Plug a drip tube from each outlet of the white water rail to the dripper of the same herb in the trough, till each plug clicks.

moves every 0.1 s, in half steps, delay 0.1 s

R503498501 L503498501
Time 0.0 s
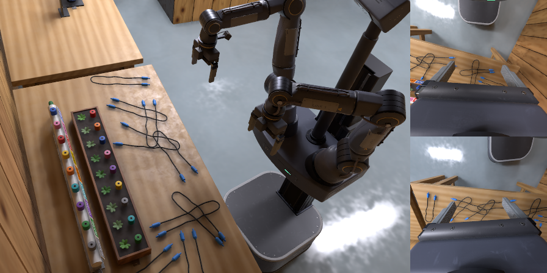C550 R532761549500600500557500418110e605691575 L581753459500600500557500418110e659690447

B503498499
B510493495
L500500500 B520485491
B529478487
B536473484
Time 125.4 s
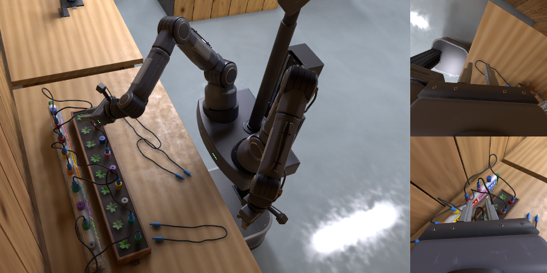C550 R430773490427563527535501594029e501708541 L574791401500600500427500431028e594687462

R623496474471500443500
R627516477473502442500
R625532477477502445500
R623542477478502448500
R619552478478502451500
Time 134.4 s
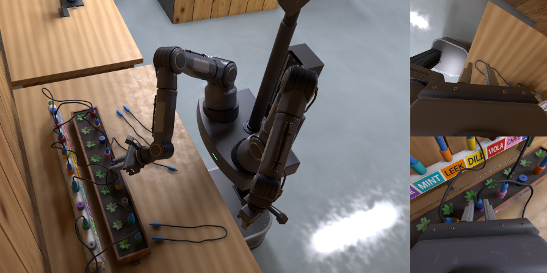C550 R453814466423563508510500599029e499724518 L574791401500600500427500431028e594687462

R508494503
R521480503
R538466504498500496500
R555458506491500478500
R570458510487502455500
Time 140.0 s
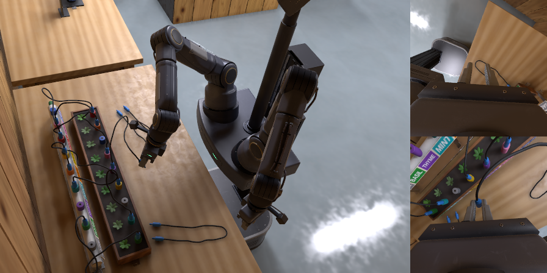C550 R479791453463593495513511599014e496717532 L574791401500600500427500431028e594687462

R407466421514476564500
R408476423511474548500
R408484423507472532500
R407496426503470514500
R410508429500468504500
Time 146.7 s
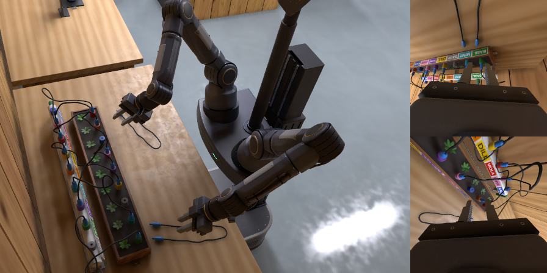C550 R455784498438578511423437510030e502703560 L515802401436577502498500400028e610704423

R480556613542474486500 L435578513e420548439
R482560612543474483500 L457572513e435544454
R484562611544474480500 L479558508e457536468
R486566606545472478500 L496544504e477528476
R487572603547468474500 L502524504e488518486
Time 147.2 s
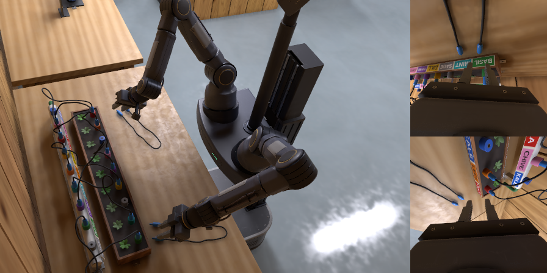C550 R450800529446579529417456467030e500704570 L502820403436577501498500400028e593717407

R488574593546468472500 L502506504e496506496
R491568576544470471500 Le498502501
R495556552538474474500
R497546530524484481500
R500538518511492490500
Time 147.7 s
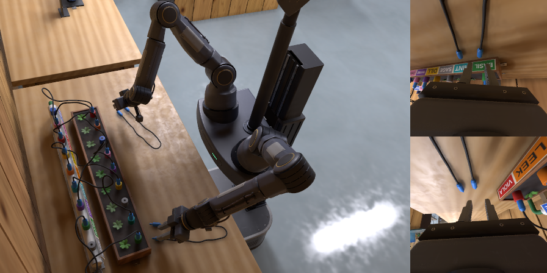C550 R447819549456577547424497435030e491713570 L502823403436577501497499400028e592719406

R500520509504498498500
hold
hold
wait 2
R502498499
hold
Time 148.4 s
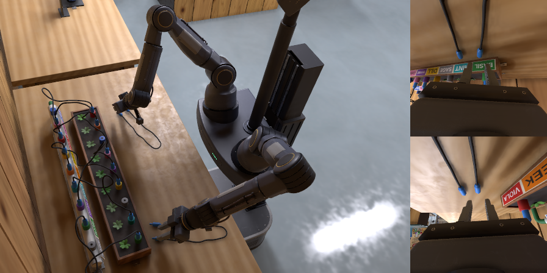C550 R447822550457577548425500433030e488717569 L502823403436577501497499400028e592719406

R502498499
hold
hold
hold
R503518501
R503536501
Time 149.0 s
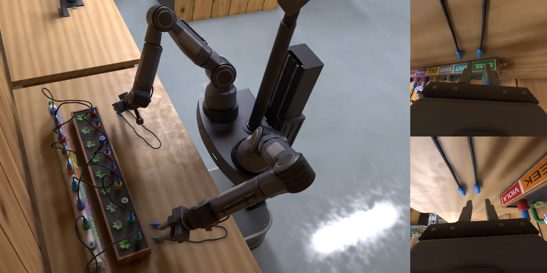C550 R447822550457577548425500433030e488716568 L502823403436577501497499400028e592719406

R503540501e474532493
R504534503
R502526504
R500516500
R500506500
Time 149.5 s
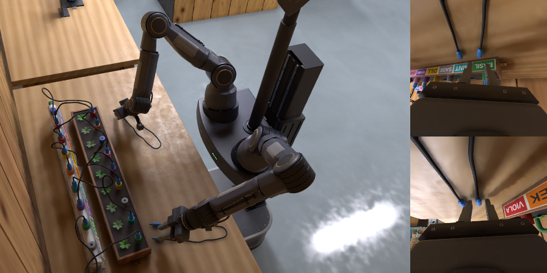C550 R447832550457577548425500433030e483723566 L502823403436577501497499400028e592719406

hold
hold
R503502501500500500471
hold
hold
hold
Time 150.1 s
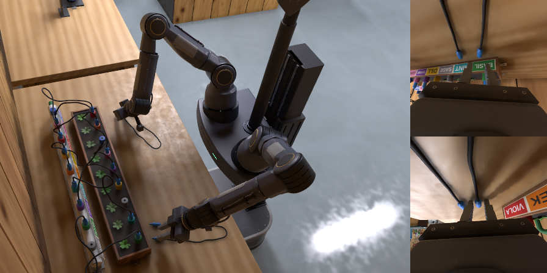C550 R447832550457576548425500434025e482724566 L502823403436577501497499400028e592719406

hold
hold
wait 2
R500478500496500497500
R499454498491500491500
R500434491476500479500
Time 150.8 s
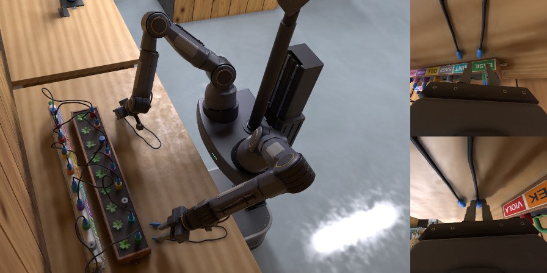C550 R447829549458578547425500434013e483722567 L501823403436577501497499400028e592719406

R498426483463500467500
R495424471453500456500
R493430459448500450500
R490436449446498446500
R489442443445494445500
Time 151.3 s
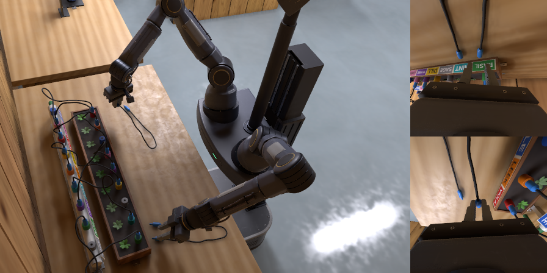C550 R446812543487598516425501434013e495712585 L502823403436577501497499400028e592719406

R489452438445494445500e448574530
R490458436445494445500e432606525
R491468433445492445500e423640516
R490476431446490446500e423660494
R486488420455490455500e435642450
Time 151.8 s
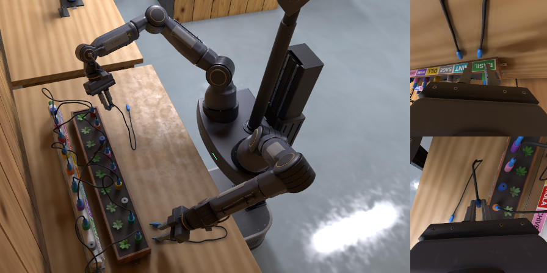C550 R442798523542583463432502427013e481736593 L502823403436577501497499400028e592719406

R485498407468488467500e446616406
R490518409483486479500e463586391
R493538428494488492500e479556401
R496544457500492500500
R500538482501494502500
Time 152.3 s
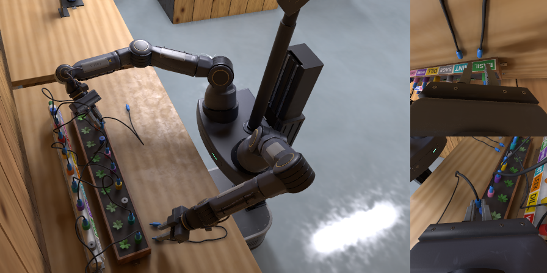C550 R438802502562563453440500420013e469763572 L502823403436577501497499400028e592719406

R502522495
R503508501
hold
hold
hold
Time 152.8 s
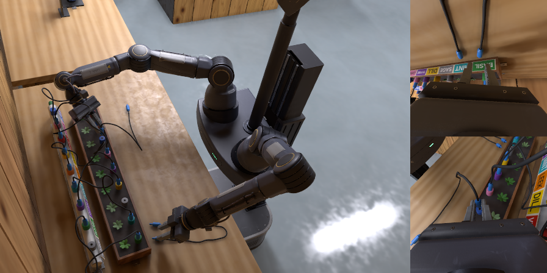C550 R438806501563564455442500419013e468766568 L502823403436577501497499400028e592719406

hold
hold
hold
R501500502 L501502502
R500510500499500498500 L502516499501500502500
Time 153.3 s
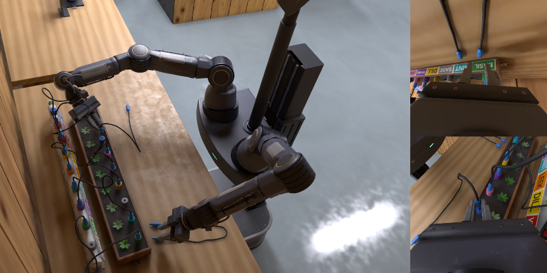C550 R438806501563564455442500419013e468766568 L502823403436577501497499400028e592719406

R502520499 L502530499503500501500
R502524499499500498500 L502536499
R503520501 L501534502
R504520503 L501524502
R502524504501500502500 L500514500
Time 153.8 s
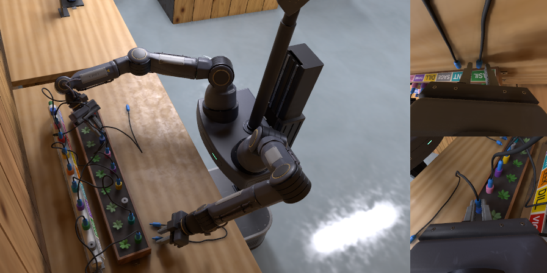C550 R438811500564562455442500419013e468769567 L502830403436577502497501400028e590726401

R500532504504500503500 L502506499
R499540503505502506500 L501502502500500500472
R497546504506502508500
R497552504508502507500
R497546504508502507500
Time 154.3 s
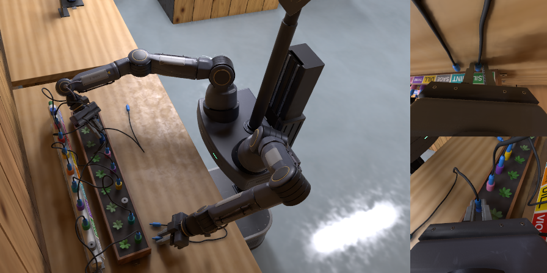C550 R438815500563563455442499418013e468771566 L502832403435576502498500400014e590727400

R497544504
R499532503506502504500
R499520503503502501500
R501506502502502499500
R501496502501502497500
R503494501
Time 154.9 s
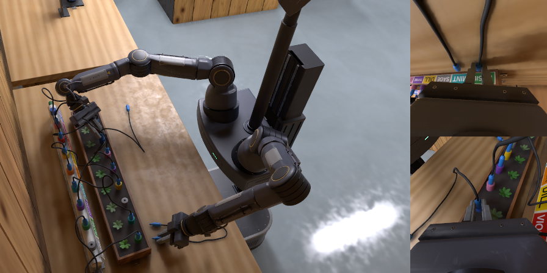C550 R438815500563563455442500419013e468771566 L502832403436576502497500400013e590727400

R503494501499500498500
hold
hold
R501496502499500498516 L515484508499500498500
R501498502500500500500 L530466516499500494500
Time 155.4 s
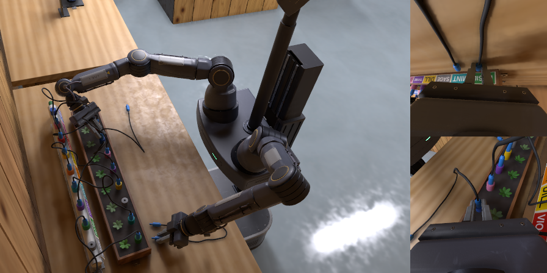C550 R438815500563563455442501419013e468771566 L502832403436577502497501400013e590727400

L543448528500500482500
L549442536500502469500
R499496503 L546444538499502462500e455400606
R500498504 L538454535500500460500e455424598
R499498503 L534458532500500460500e468448579
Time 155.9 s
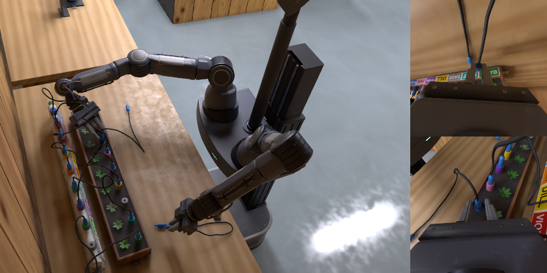C550 R437814501563563456442501418029e468771566 L512820410453588502497500400013e587706419

R496488509 L535454538498500452500e474462564
R491474518 L535448547496502439500
R494466532511502504500 L528448551487508435500
R504460543530504510500 L514456546478518437500
R522462556547506514500 L503462541471528438500
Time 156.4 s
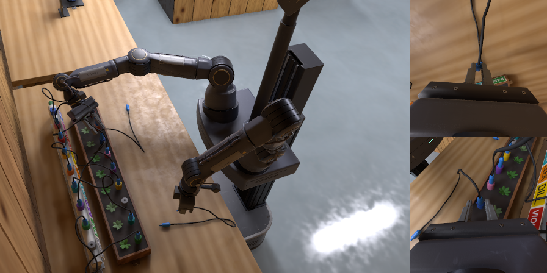C550 R435809504563565457442503419029e468768566 L521807422499600498494498400013e579696436

R539474568557508521500 L491468536471534443500
R545486580563512527500 L479472535477536445500
R542496588562514529500 L469478531481538445500
R538504593559516533500 L457482526486542445500
R533512593556516537500 L445486521489546447500
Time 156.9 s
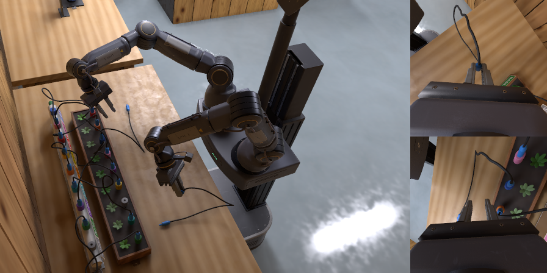C550 R444804524544590494431530434029e474744582 L517799432545583467458487410013e553702445

R528520591554516540500 L427492514492550457500
R527526589553516543500 L400500510495560476500
R527532580550516546500 L386508499497564490500
R524536571547516550500 L378518489499566498500
R521538555539514547500 L389526484501562502500
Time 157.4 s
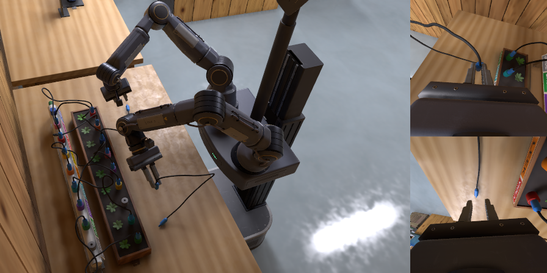C550 R452810549510592538411525463029e485726588 L493797436544563436417501444013e531716458

R517538538533510544500 L408530481501556502500
R512534523523506533500 L430530481502540504500
R508532512512504519500 L453528483502522504500
R505524506504502509500 L474520488501510502500
R503510501
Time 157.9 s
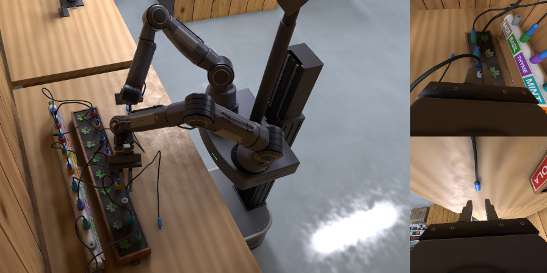C550 R455821559485577562403501475029e483726581 L470805432514563424402501482013e525723460

L501500497
R504498498
hold
hold
hold
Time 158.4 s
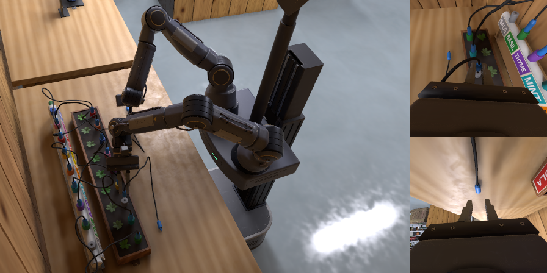C550 R456822559484577562403500475029e482727580 L469807431513563424401500484013e524724460

L504500498
hold
L504498498
hold
hold
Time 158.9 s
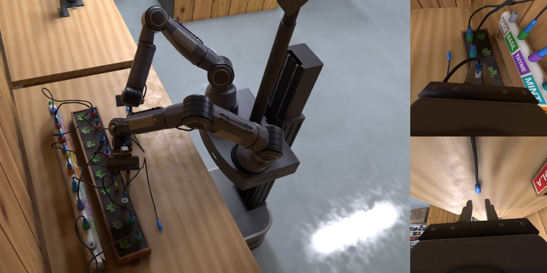C550 R456822559484577562403500475029e482727580 L469807431513563424401500484013e524724460

hold
hold
hold
hold
R502516499 L501512497
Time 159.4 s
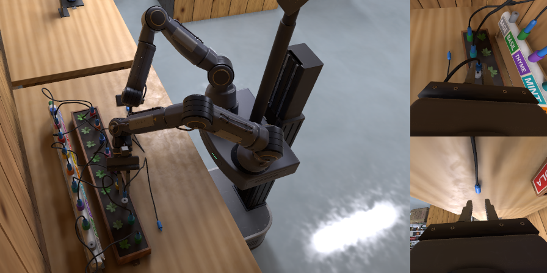C550 R456822559484577562403500475029e482727580 L469807431513563424401500484013e524724460

R500534500 L501522497
R500540500502502499500 L502524499
R502536499 L502520499
R504526498 L502520499
R504514498 L503522501501502502500
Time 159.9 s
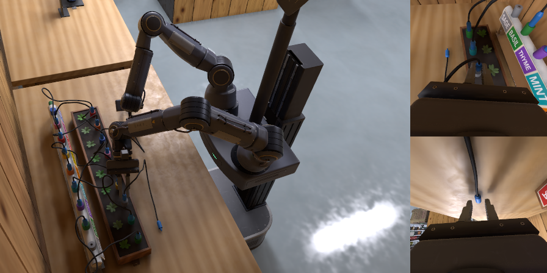C550 R455830559485576563403501475029e478732578 L469812431513563424401500484013e522727460

L503534501505502502500
R500500500500500500471 L501542502509500500500
L501550502512500501500
R499500498500500500500 L502552504513502500500
L502550504
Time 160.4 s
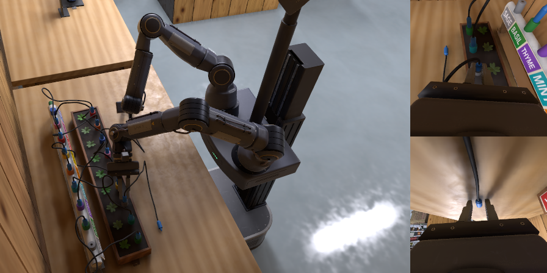C550 R456832559485576563403501475025e477734577 L469814431513564424401499483013e521729460

L502548504
L503534501507504501500
L502520499504504500500
L502508499502504499500
L502498499500502500500
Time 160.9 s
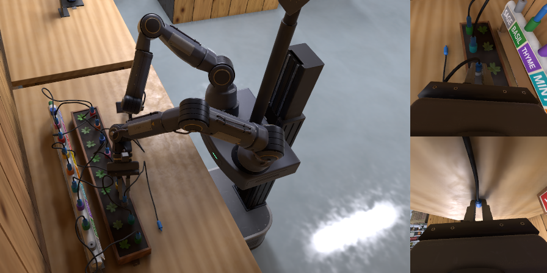C550 R456832559485576563403501476014e477734577 L469815431513564424401500483013e521729460

L502496499
L502496499497502499500
hold
hold
hold
R499478498496498500500 L502498499498502501516
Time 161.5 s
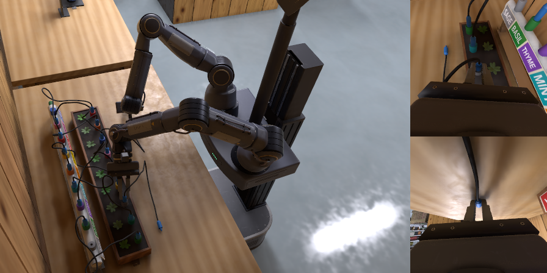C550 R456832559485576563403501476014e478734577 L469815431513564425401500483013e522728461

R496454497490498498500 L502500499
R488434495477500494500 L502500499500500500500
R479424490462502490500e555446573 L503500501
R466414486444502486500 L504498503
R453412481435502486500 L502494508
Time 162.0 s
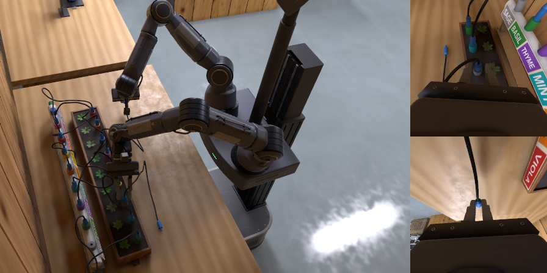C550 R452817557490590543403501475014e486723587 L469814431513565425401500483029e522728460

R442416473431504492500 L497482521
R433420469428508496500 L495468538
R428428467429510497500 L492450555
R422434465431514497500 L491436567499500503500
R419442464430516495500 L496422560498492510500e513476525
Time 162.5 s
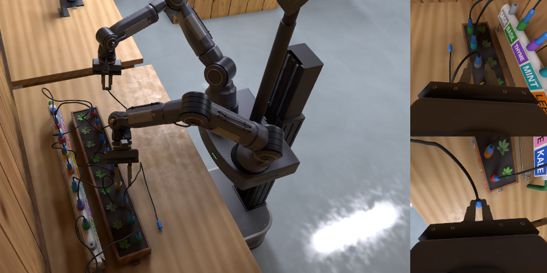C550 R436797550495599486402493482014e498721606 L467807439513564425401500484029e523726465

R419450463431518492500e458596532 L505418540497480521500
R414454458430520490500e445626525 L513428521496466538500
R412464459436520489500e438636502 L517450503495454547500
R403474455453524490500e435606463 L523464488494446555500
R396488449472528494500 L529474481494446555500
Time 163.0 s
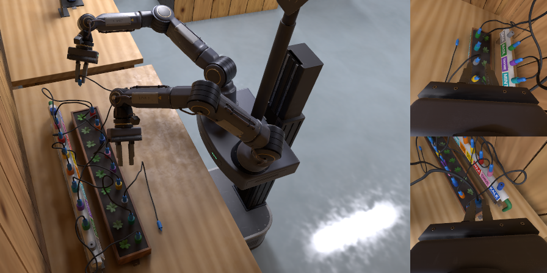C550 R409782540493568427400497506014e487747613 L469788449514566426415470457029e528717469

R397510446489536496500 L534482474494444555500
R409534447497540499500 L534490470492444555500
R448542446501528502500 L537500466491446554500
R485540443503514501500 L540506464491444554500
R507526447 L542514459493442553500
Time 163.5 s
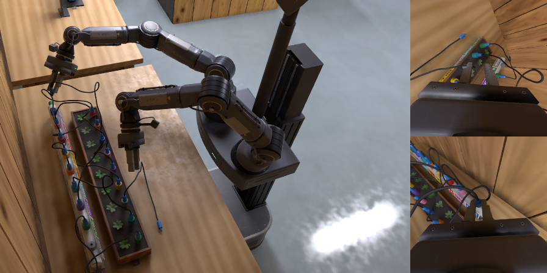C550 R386788527473562426406500534014e476758598 L477785441516569429472435430029e536710466

R513512455 L541520457492442551500
R512504474500500500500 L541528457490444552500
R506500490 L540532460489444550500
L542538459489442550500
L538542461489442550500
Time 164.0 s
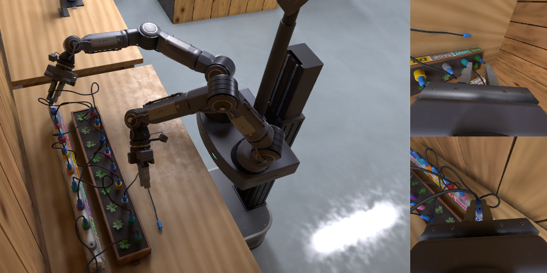C550 R388791520472562426406500535014e475758596 L488793430519572433543432440029e541705463

L539548462489440550500
L537548466489442550500
L533550468488442548500
L530552471488440548500
L527554478488440547500
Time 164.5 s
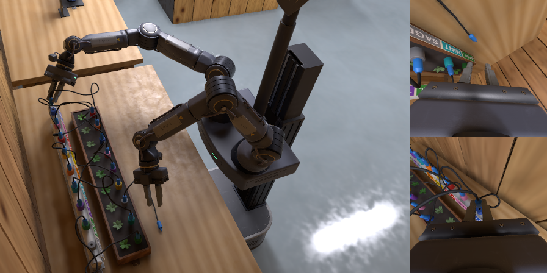C550 R388791520473562426406500535014e475758596 L497806420521574437591462486029e540706463

L522552482487442545500
L516544487488448539500
L511538490492456533500e480520501
L508534494496472522500e483518497
L507530496496488511500e482518500
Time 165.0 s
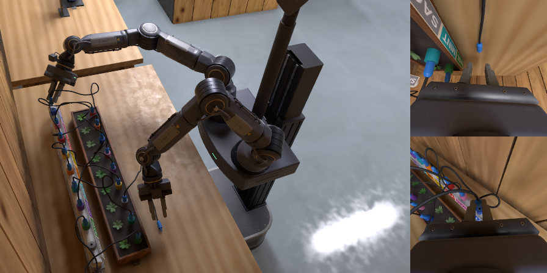C550 R388791520473562426406500535014e475759596 L501818416524576440595495531029e534712465

L504518498499496503500e487512502
Le495506498
hold
hold
hold
R502512499 L503516501
